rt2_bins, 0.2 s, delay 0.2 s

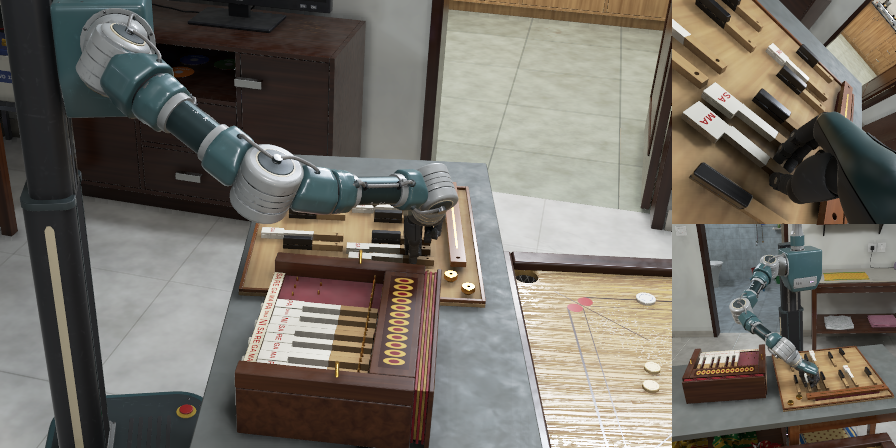R 591 -167 27, 0 -1 -100, 11 99 -1, 7, tips 15 37 125, 21 61 126, 4 59 125, -10 41 66, -21 39 60. Base. Camera 229 -1686 960, 12 86 -49, 99 -12 2

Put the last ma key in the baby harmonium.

0 128 128 132 128 128 128 255 128 128 128 128 128 128 128 128 128 128 128 128 128 128 128 128 128 128
